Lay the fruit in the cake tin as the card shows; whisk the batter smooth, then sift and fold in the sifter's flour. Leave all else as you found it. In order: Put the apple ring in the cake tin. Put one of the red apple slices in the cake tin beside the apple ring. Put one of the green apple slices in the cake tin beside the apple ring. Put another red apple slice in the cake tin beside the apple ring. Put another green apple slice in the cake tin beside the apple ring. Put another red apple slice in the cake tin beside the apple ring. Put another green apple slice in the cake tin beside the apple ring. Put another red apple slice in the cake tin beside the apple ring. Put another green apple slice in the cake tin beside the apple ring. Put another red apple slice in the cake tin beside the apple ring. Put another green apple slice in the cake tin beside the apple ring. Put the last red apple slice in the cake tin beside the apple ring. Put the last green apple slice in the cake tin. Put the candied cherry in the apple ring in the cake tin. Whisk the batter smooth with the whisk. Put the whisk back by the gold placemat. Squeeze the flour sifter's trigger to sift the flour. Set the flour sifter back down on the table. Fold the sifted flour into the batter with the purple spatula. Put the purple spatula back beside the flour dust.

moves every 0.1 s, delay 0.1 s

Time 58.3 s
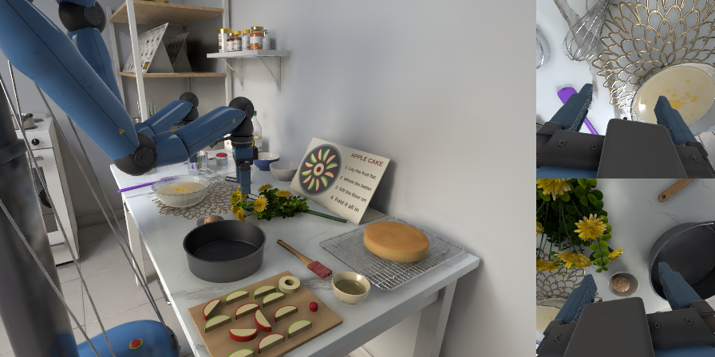C519 R479590472500600500521500402094e424548416 L420594562500600500521500402094e376560500

hold
R503501493 L504500497501498498500
R508504483500500500468 L511499494504494496500
R514507468500499501500 L522498488506488492500
R521510454 L532497482508483488500
R525512446499500501500 L537497478509481485500
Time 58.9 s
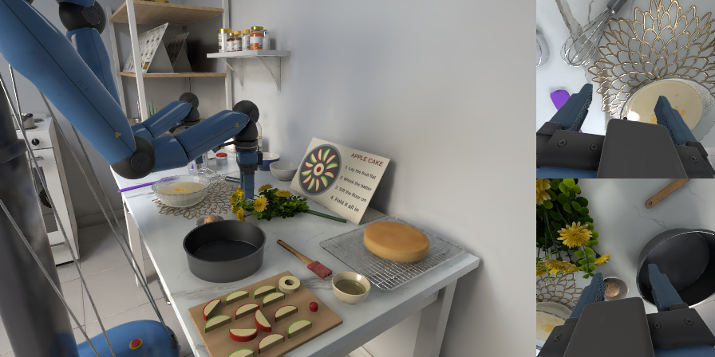C519 R484593462499600500522500402062e424550413 L427593558509599507534504406094e374560496

R526513443 L539496477508481482500
R526513443 L533495480505484483500
R525513444 L524496486503488487500
R525514444 L514498493501493492500
R525514444 L505499497
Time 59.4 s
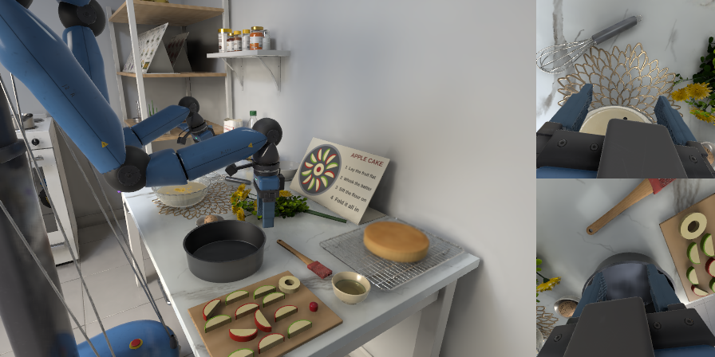C519 R498600430498600499522500402062e426552400 L444591548530593524561501421094e366560488

R524516445500501499500
R524518447
R520517455500500498500
R514513467
R508508481
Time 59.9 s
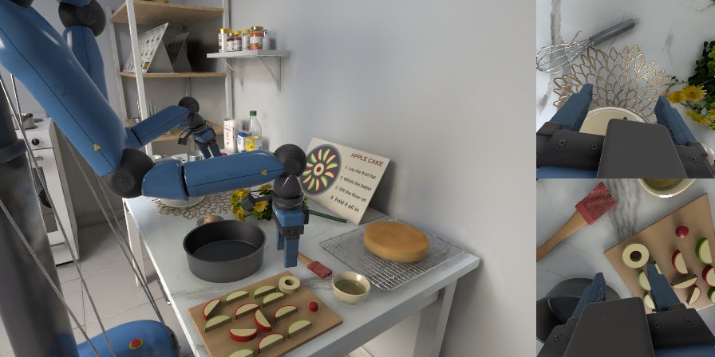C519 R510609403499600500521500402062e431551391 L445591548531592524561500421094e366560487

R503503493
hold
hold
R500502501
R500515501
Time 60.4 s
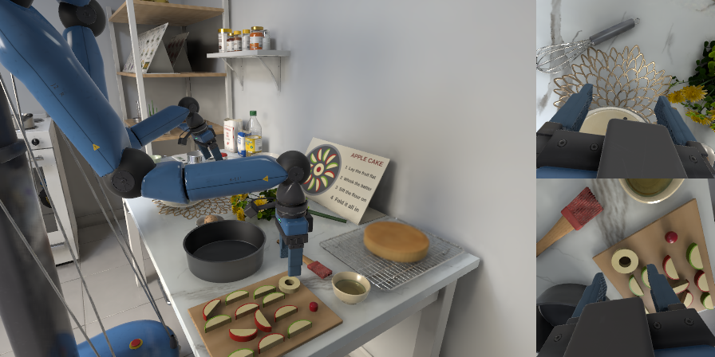C519 R511611400500600500521500402062e432551389 L444591548531592524561500421094e366560487

R500528502
R500530501
R500525501501500499497
R499514500
R499504500500500500500
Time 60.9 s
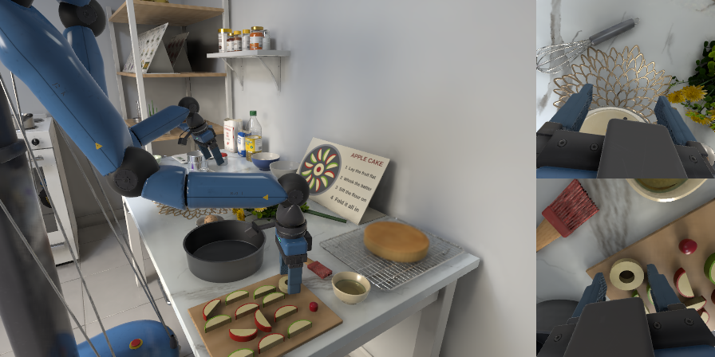C519 R511624400500600500521500402062e433550390 L445591548531592524561500421094e366560487

hold
hold
R500500500500500500497
hold
R499500500500500500497
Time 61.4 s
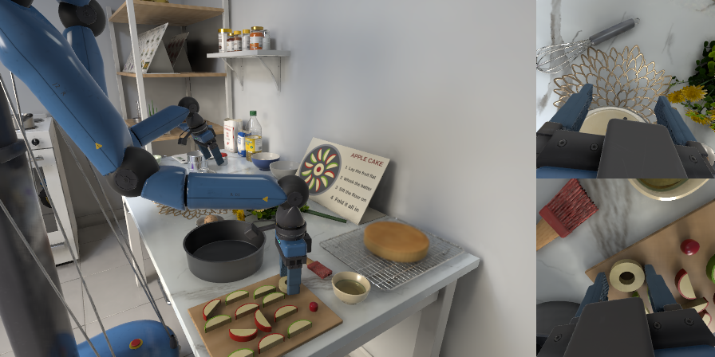C519 R511624400500600500521500402056e433550390 L444591548531592524561500421094e366560487

hold
R500499500500500500497
hold
R500500500500500500497
hold
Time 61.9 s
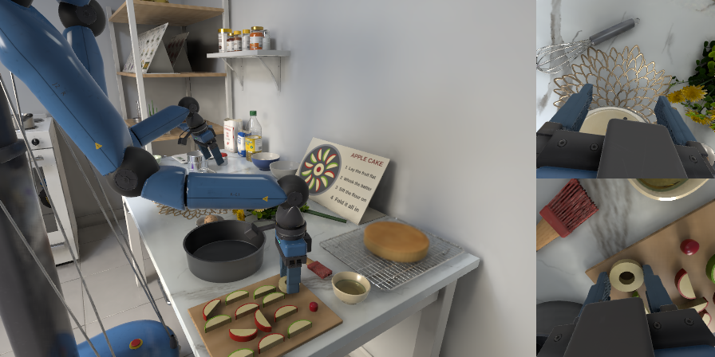C519 R511624400500600500521500402047e433550390 L444591548531592524561500421094e366560487

R500500500500500500497
hold
R500499499500500500497
R499497500
R499486500
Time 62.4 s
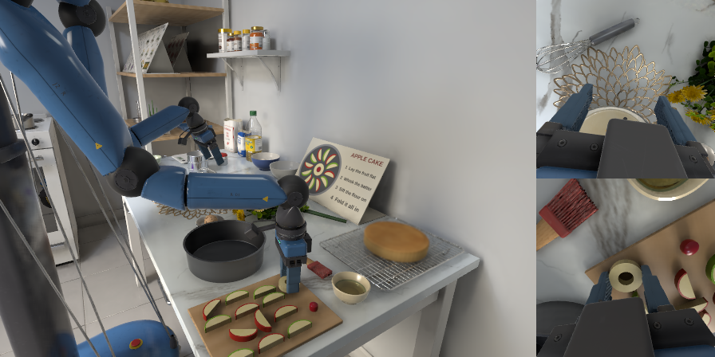C519 R511624400500600500521500402046e433550390 L444591548531592524561500421094e366560487

R498471501500500500497
R491457507
R480451515
R466461525
R454477533
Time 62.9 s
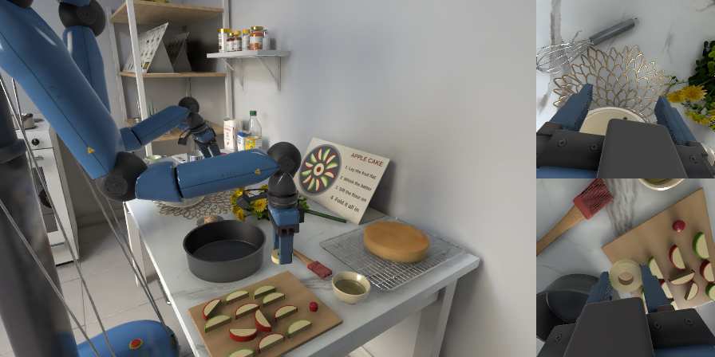C519 R505605405501600500521500402045e428553390 L445591548531592524561500421094e366560487

R448491537
R447498538
R447505538
R450511536
R465518526
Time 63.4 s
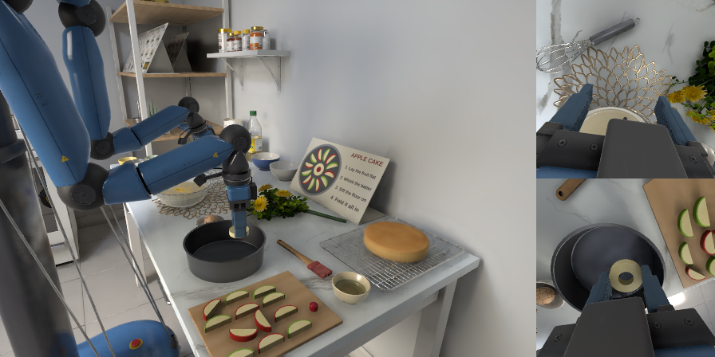C519 R477602425501600500521499402045e408559391 L444591548531592524561500421094e366560487

R480523515
R492516507
R497506502
hold
hold
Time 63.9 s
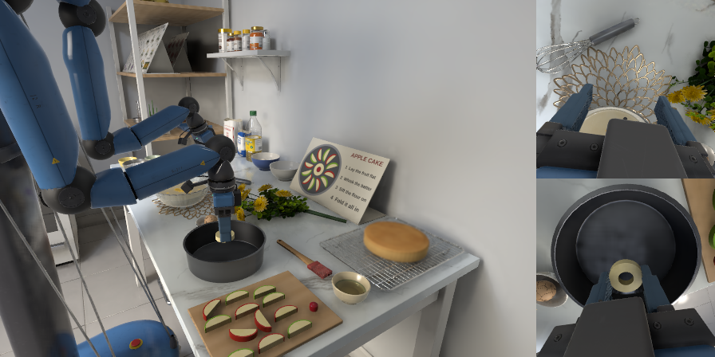C519 R469609430500600500521500402045e401560390 L445591548531592524561500421094e366560487

R501511500
R501523500
R501530500
R501532500
R501525500
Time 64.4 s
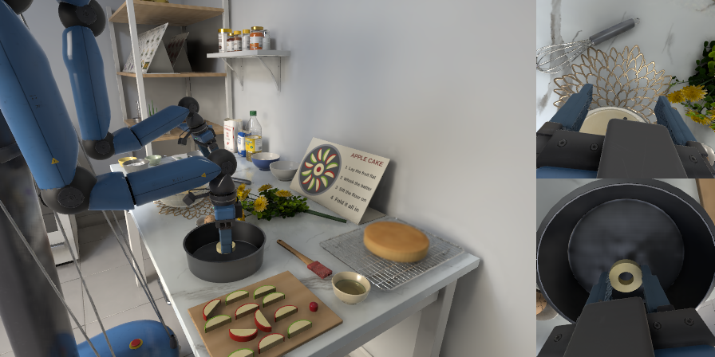C519 R470620430500600500521500402045e401560390 L444591548531592524561500421094e366560487

R500514500500500500510
R499505500
hold
hold
R500497500
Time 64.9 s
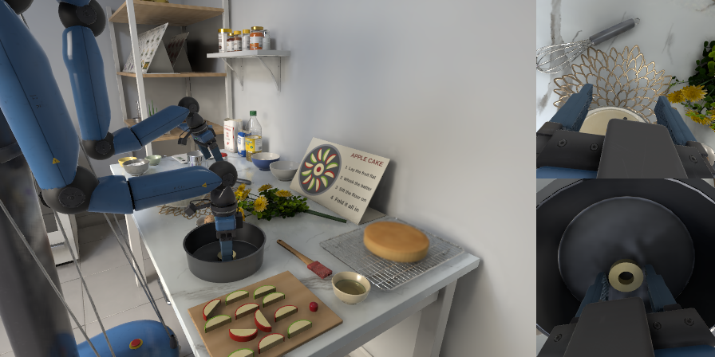C519 R470625430500600500521500402055e401560390 L444591548531592524561500421094e366560487

R500486500
R501471498500501500500
R504456490500507500500
R508450480500515500497
R515460464500525500500
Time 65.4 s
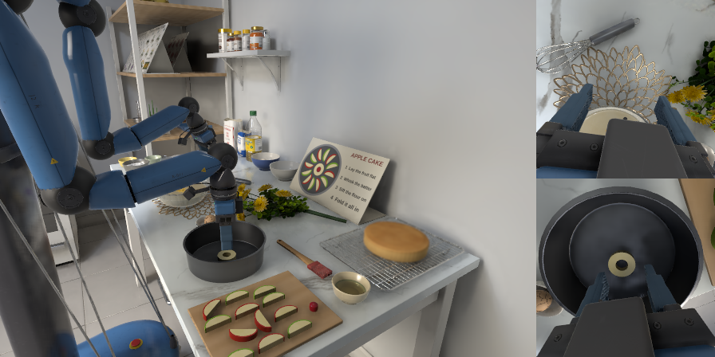C519 R471610427500600500514500401055e401560389 L444591548531592524561500421094e366560487

R521475450500532500500
R523488444500536501500
R523497443499538501500
R523501442499539500500
R524502442499539500500
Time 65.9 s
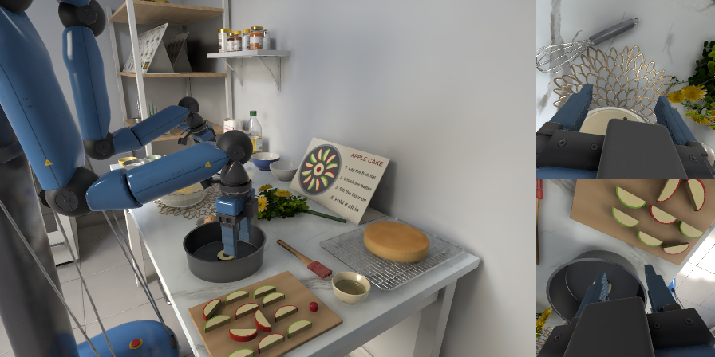C519 R482601400500600501453500412055e405559387 L444591548531592524561500421094e366560487

R524506441499536500500
R523512444499532500497
R516521461499522500497
R508525479499512499500
R503517491499505499497
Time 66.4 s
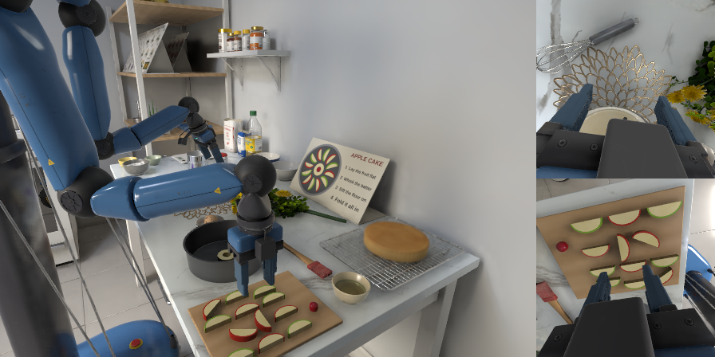C519 R493608374499600501414500449049e414558382 L445591548531592524561500421094e366560487

hold
R500500500500500500497
hold
R500500500500500500497
hold
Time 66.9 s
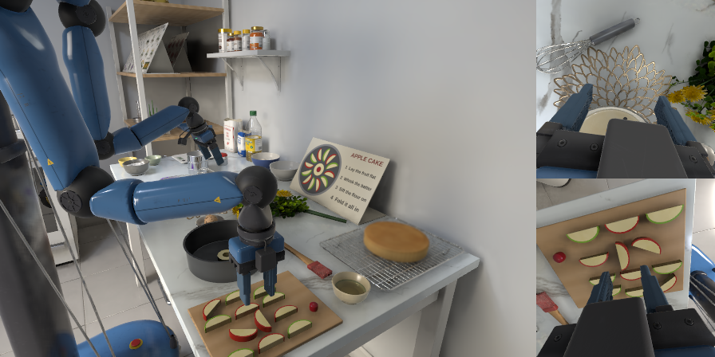C519 R493611373500600500413500452040e414558382 L444591548531592524561500421094e366560487

R500500500500500500497
R500508500
R501523500500500500497
R500531500
R500530500500500500497
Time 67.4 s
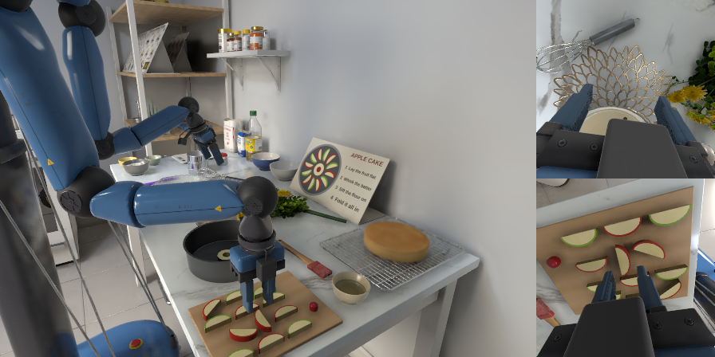C519 R493617373500600500413500452034e414558382 L444591548531592524561500421094e366560487

R500521500
R500508500500500499497
hold
R499500500500500500497
hold
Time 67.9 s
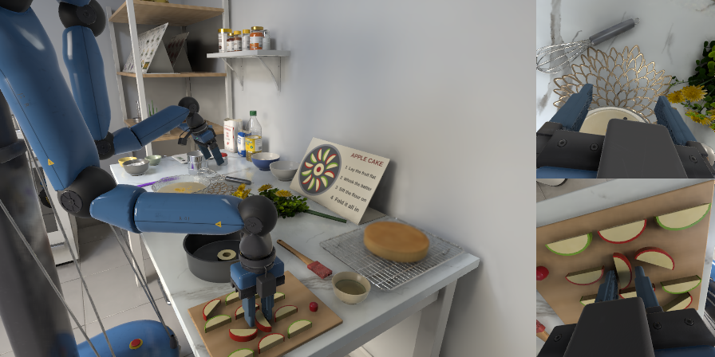C519 R493624373500600500413500452025e414558382 L444591548531592524561500421094e366560487

R500500500500500500497
hold
R500499500500500500497
hold
R500499500500500500497
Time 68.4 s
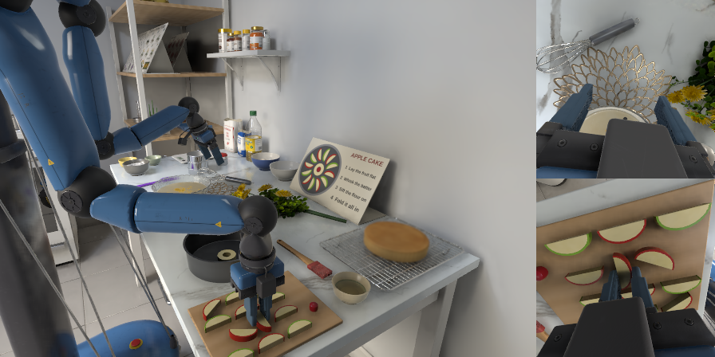C519 R493624373500600500413500452020e414558382 L444591548531592524561500421094e366560487

hold
hold
R500492500500500500497
R500479500
R497464506
R492451516
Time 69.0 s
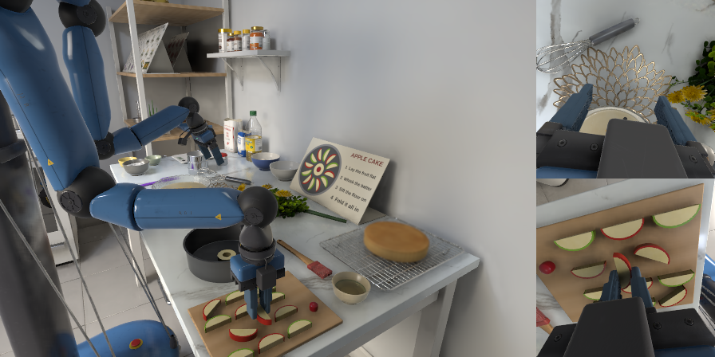C519 R493618373500600500412500452019e414558382 L445591548531592524561500421094e366560487

R485454530500499500500
R478470545
R474485555500499501500
R472495559500498501500
R472499560
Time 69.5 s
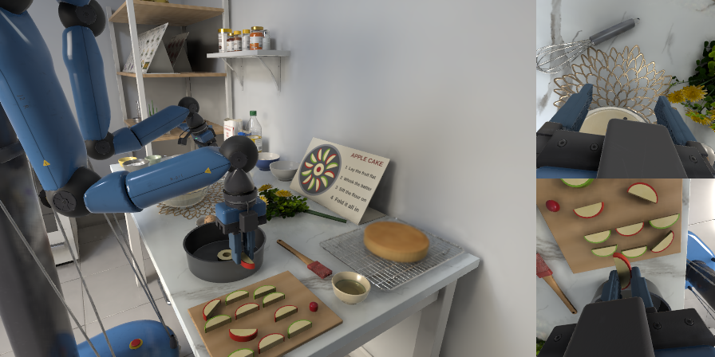C519 R483601395500600500413500450019e407559386 L444591548531592524561500421094e366560487

R471501560501499500500
R471501560501499500500
R471501560501498501500
R471503559
R472507559
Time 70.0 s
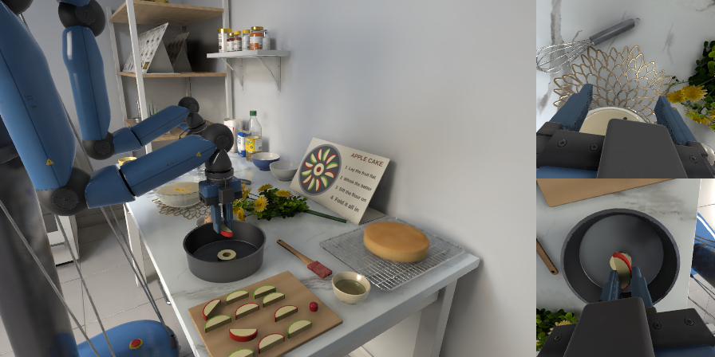C519 R468601427500600500415500447019e400560389 L444591548531592524561500421094e366560487

R477514549501499500500
R485521532
R492520516
hold
R499502501
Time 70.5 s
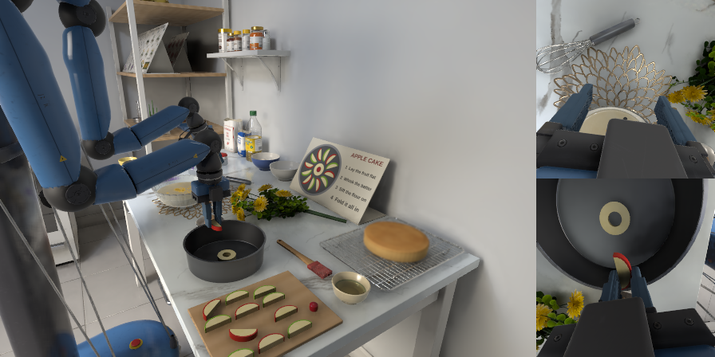C519 R459609446500600500415500447019e400560392 L444591548531592524561500421094e366560487

R500501500
hold
R500506500
R500516500
R500526500
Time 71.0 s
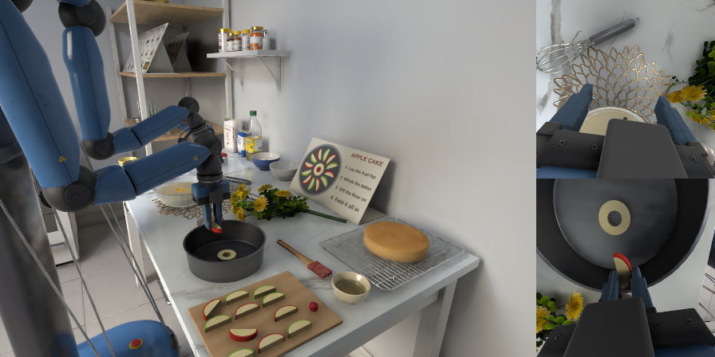C519 R459612446500600500415500447019e400560392 L444591548531592524561500421094e366560487

R500533501
R500529501
R500519500500500500500
R500509500500500500504
hold
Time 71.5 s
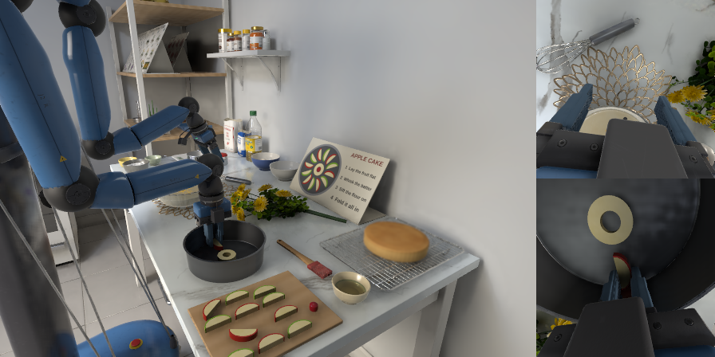C519 R459625446500600500415500447019e400560392 L444591548531592524561500421094e366560487

hold
hold
hold
hold
R500493500
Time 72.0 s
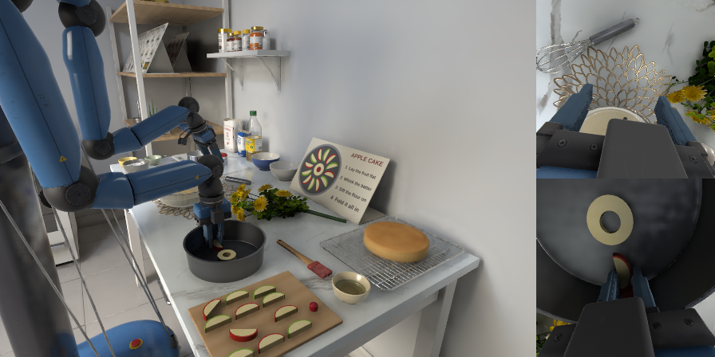C519 R459625446500600500415500447023e400560392 L444591548531592524561500421094e366560487

R500481500
R501466496500496500500
R504453489500489500500
R509454477500480500509
R515466464499471500500
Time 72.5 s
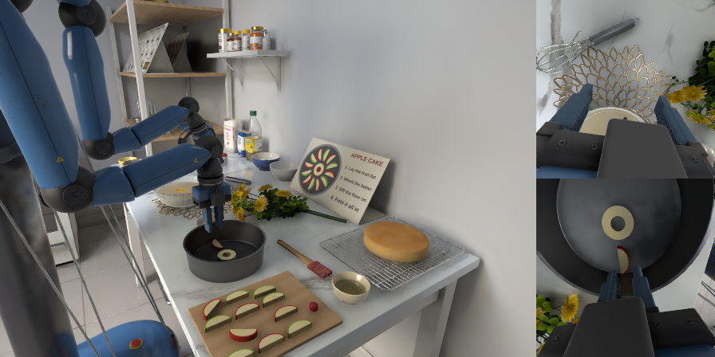C519 R461609443500600501422501437023e400560391 L444591548531592524561500421094e366560487

R518480457499465500500
R519491456499463500500
R519498456499463500500
R518500457499463500500
R518500457499463500500
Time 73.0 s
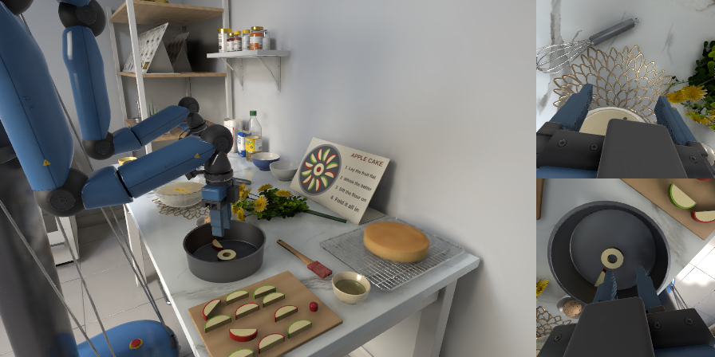C519 R470601420500600500477500403032e399560388 L444591548531592524561500421094e366560487

R519500456499463500500
R520504453499463500500
R521511450500464500500
R517518458500471500500
R511523474499483499500
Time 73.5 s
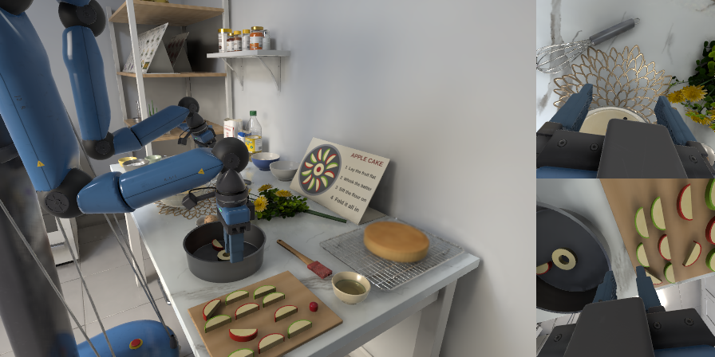C519 R480604395499600501542501409032e402560386 L444591548531592523561500421094e366560487

R505520488499492499500
R501510497
hold
hold
hold
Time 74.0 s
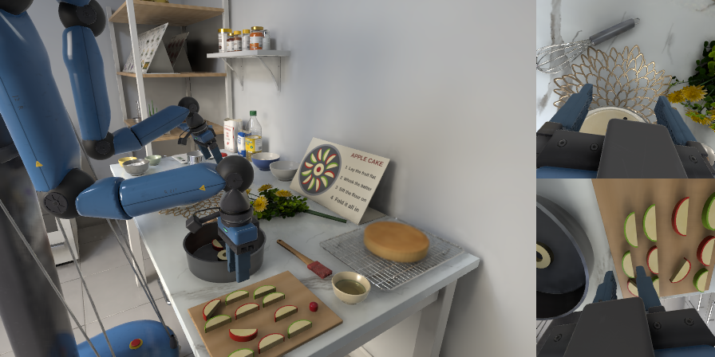C519 R482611391500600500552500415032e403560385 L444591548531592524561500421094e366560487

R500515499
R500530498
R500532499
R500525500500500500497
R500514500
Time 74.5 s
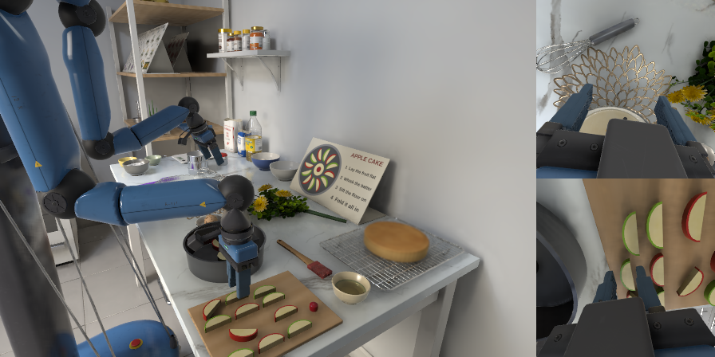C519 R482622390500600500552500415032e403560385 L444591548531592524561500421094e366560487

hold
hold
R499500500500500500497
hold
R500500500500500500497
